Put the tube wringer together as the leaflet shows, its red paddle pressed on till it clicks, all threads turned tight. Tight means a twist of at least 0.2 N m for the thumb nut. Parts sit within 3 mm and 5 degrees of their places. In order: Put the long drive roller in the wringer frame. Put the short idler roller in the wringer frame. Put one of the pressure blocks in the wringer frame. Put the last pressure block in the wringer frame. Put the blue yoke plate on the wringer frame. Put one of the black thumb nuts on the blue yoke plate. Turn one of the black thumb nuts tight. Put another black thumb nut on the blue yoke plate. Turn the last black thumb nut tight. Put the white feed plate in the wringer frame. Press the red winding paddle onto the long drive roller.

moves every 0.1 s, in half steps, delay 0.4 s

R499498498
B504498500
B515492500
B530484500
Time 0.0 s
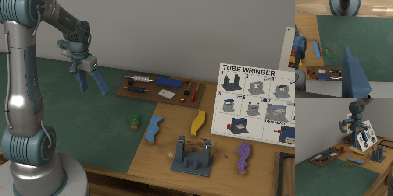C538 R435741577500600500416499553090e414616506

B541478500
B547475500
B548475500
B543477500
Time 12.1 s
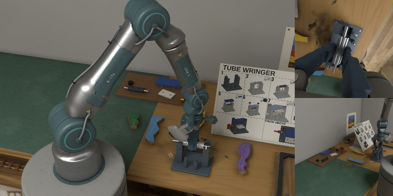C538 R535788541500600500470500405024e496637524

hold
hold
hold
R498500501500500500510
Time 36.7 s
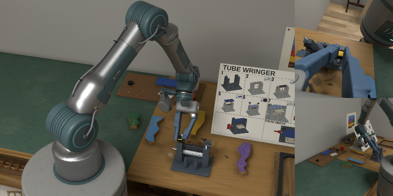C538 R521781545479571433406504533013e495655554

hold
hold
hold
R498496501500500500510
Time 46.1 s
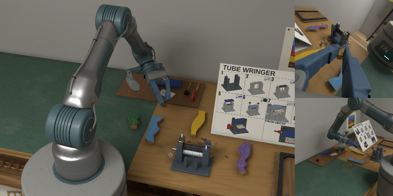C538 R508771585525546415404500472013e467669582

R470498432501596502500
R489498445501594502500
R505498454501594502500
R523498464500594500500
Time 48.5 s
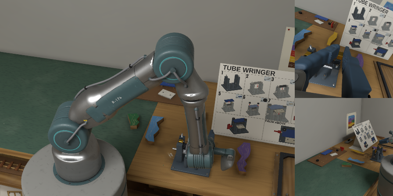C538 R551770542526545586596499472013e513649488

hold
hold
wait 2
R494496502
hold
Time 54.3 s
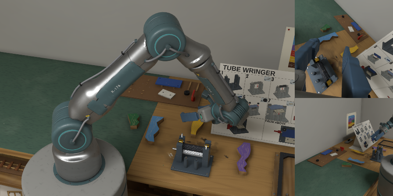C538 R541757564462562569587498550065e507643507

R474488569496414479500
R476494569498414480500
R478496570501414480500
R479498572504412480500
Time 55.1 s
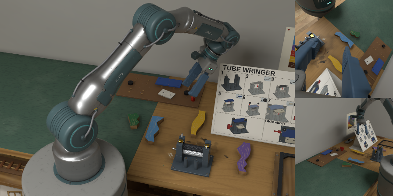C538 R531750593444582488476498597065e501654546

R482512580519414488500
R482524580520414491500
R483540581520412495500
R484554583520412498500
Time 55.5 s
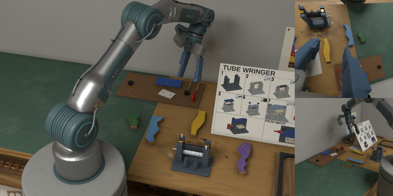C538 R528751610471590467422498562065e491659561

R483572584523414504500
R482586583522414507500
R479592581520414510500
R478594581519414512500
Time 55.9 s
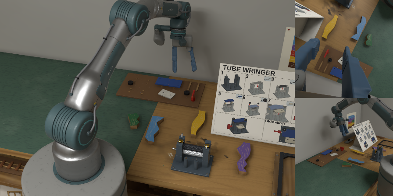C538 R525758627497595470400497502065e481660570

R479590578518420513500
R481584572514426514500
R484568559511438515500
R487556544509452513500
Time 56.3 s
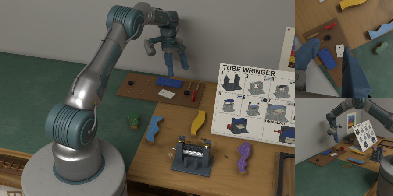C538 R521775645506599484419496442065e477669577

R491536528507468508500
R494522516504480505500
R498508505503490503500
R499504498
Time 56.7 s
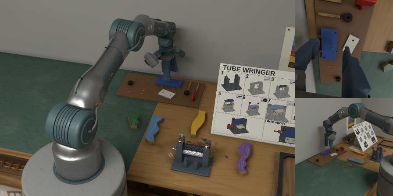C538 R517792660502600495458496409065e478685584

R501498497
hold
R501498497
R502508499
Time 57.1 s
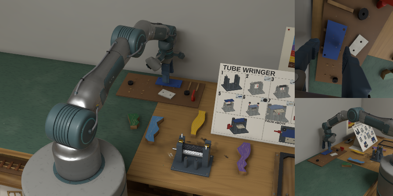C538 R516797663499600497471497404065e478693586

R503522503503500501500
R503534503
R505536503504500499500
R503528501
R500518500
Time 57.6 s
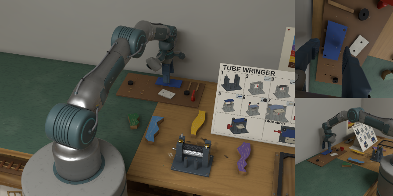C538 R516797664499600497470497405065e478694586

R500508500
hold
hold
hold
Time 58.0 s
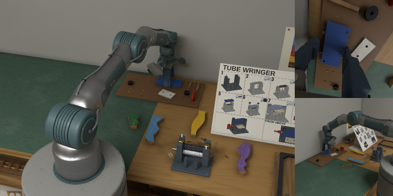C538 R517805665499600499470499404065e479700587

R499496496500500500480
hold
hold
hold
hold
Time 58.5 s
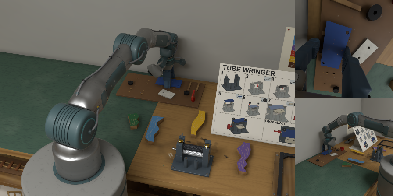C538 R517806665499600499470499404065e479701587

hold
hold
hold
hold
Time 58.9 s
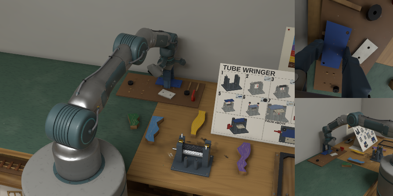C538 R517806665499600499470499404055e479701587

hold
R500498494
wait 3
R499480496
R500462494
R503442478
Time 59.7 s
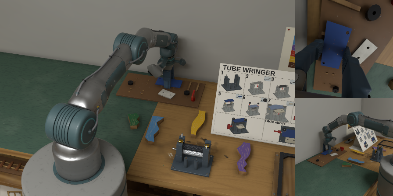C538 R517806665499600499471499404055e479701587

R506440454
R512448420
R518464392
R522472376
R521472372
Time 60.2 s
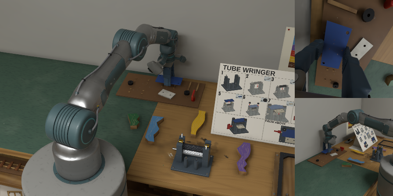C538 R518800663499600499471499404055e479694586

R521474370496502501500
R521474370
R522474371496500501500
R523472371
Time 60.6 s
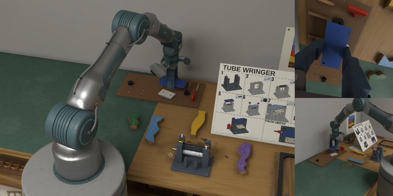C538 R521792643500600500470500404055e482671576

R521472371
R521472371
R521474371
R523474371496500501500
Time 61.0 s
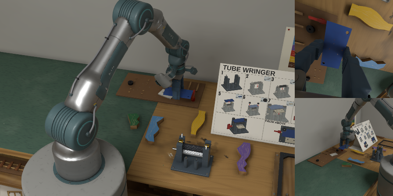C538 R526787616499600499470499405055e485655562

R523474371
R521474373
R520474377
R520476388
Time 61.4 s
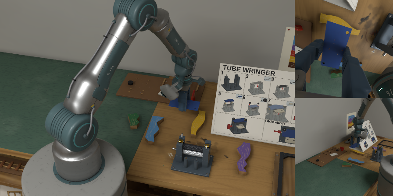C538 R530782589499600499470499405055e487643547

R515482405
R511488425
R504498448
R498504469
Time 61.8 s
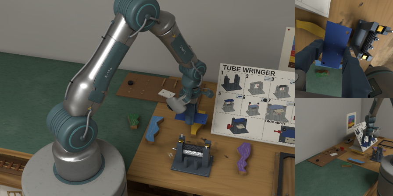C538 R535777563499600499470498405055e488635532

R497504486
R499500496
hold
hold
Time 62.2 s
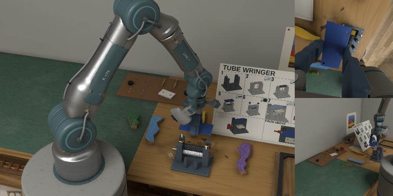C538 R537775547499600498470498405055e489632523

hold
hold
hold
R496498501
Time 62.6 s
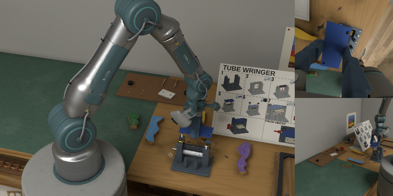C538 R537776545499600497470497405055e489632523

hold
R496496501
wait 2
R494500489
R490504476502502499500
R488508464
R486510460504500499500
R488514470502500499500
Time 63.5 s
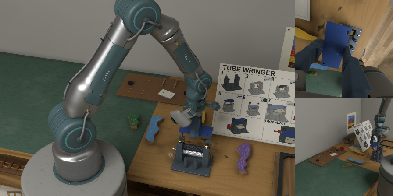C538 R537776545499600497470497405055e489632523

R492516482
R496516493
R497512499
hold
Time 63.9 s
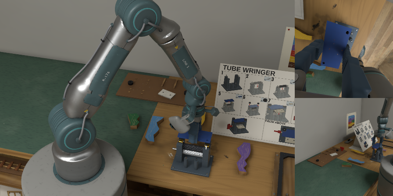C538 R535778539499600499469499405055e490631520

hold
hold
R497502499
R498510501
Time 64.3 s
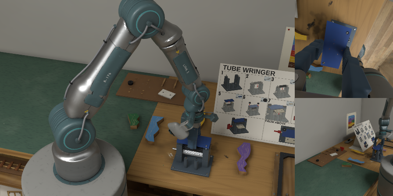C538 R534781537499600499469499405055e492633520

R498512501
R497508499
R497502499
hold
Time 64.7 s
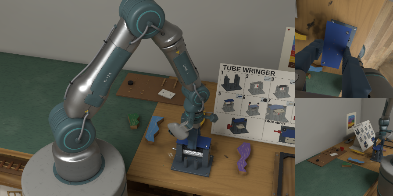C538 R534782537499600499469499405055e493633520

hold
R497502499501500502510
R497502499501500502507
hold
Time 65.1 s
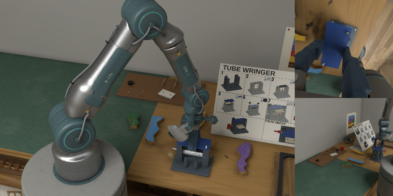C538 R534784537500600499469499405055e494634521

hold
R496498499
R495498497
R494488496
R497472497
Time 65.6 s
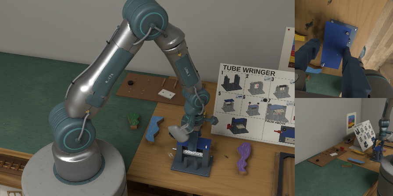C538 R534784537499600499469499405062e494635521

R497454499
R497442499
R497442499
R497456499
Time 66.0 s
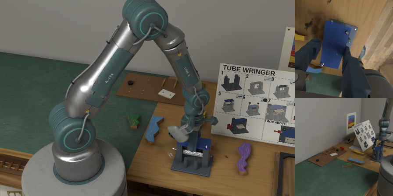C538 R534784536499600499469499405062e494634520

R498474501
hold
hold
hold
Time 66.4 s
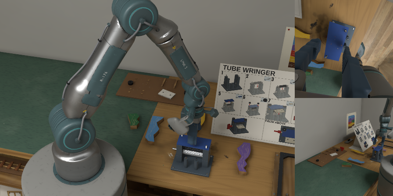C538 R534773536499600500469499405062e487629517

hold
R496500514500504500473
R497504535500510500500
R497512566499516498500
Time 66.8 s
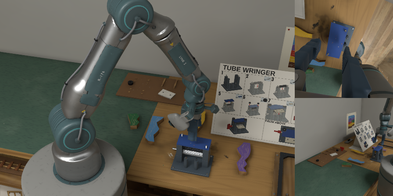C538 R534771536499600499469499405062e485627516

R500516592499522498500
R499520613502528499500
R500520622502530499500
R499522625502532499500
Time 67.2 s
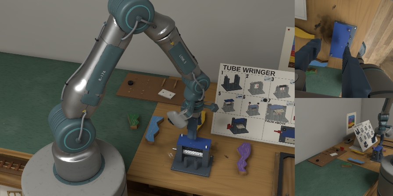C538 R534772541499600499465499407056e485628518

R499522625503532501500
R499522625504532499500
R500522625504532499500
R499522626503532497500
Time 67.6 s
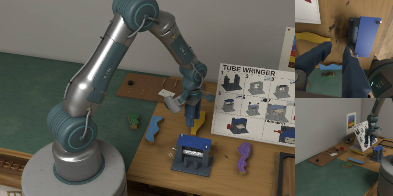C538 R535776565499600499447498415035e488634531

R499522624501532499500
R501522625503532500500
R501522624504532498500
R500522625504530498500
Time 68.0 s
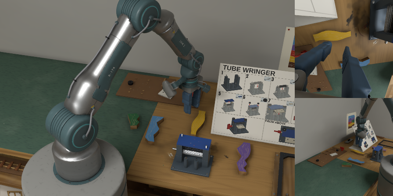C538 R535782591499600499428499430035e490644546

R500520625503530499500
R501520617503530499500
R502518606504528497500
R500516587503522497500
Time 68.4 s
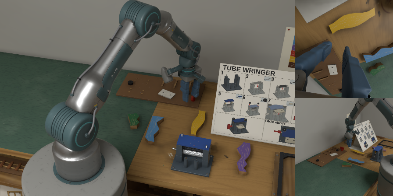C538 R535787617499600500414499449035e490657561

R500512568503518499500
R501514540
R501516517504504499500
R499512502
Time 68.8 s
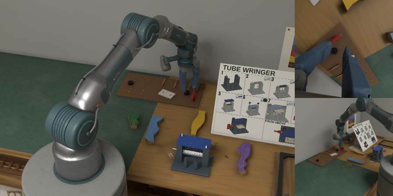C538 R536792641499600500406500467035e489675573

hold
hold
R501496498500500500500
hold
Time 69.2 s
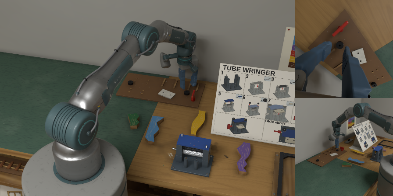C538 R536796649500600501404500473035e489685578

hold
hold
hold
hold
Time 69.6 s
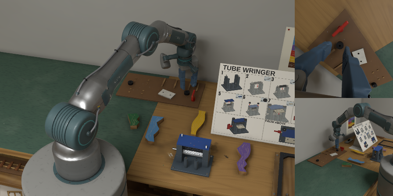C538 R536796649500600501404500474035e489685578

R499496498
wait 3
R499510498
R497524497
R497536497498500499500
R498538499
R501532498
R502520499
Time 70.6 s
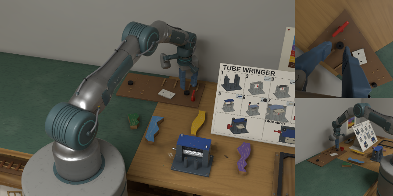C538 R536796649500600501404500473035e489686578

R501508498
R499502498
hold
R499498498500500500479
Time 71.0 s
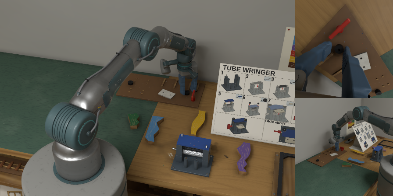C538 R536804649500600500404500473035e490692579

hold
hold
hold
hold
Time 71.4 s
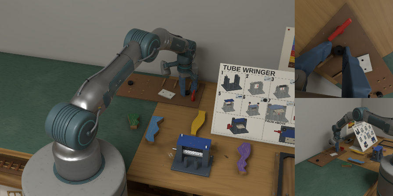C538 R536806649500600500404500473035e490693580

hold
R499480498
R499464498
R499446498
R497440495
